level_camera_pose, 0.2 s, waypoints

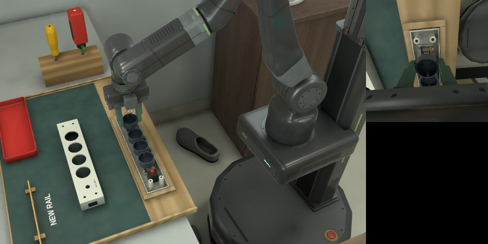R -144 847 852, 0 100 0, 92 0 38, 41. Camera 910, 0 71 71, 100 0 0
R464712463500600500592500538041

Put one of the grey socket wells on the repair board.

R463707463500600500592500538033
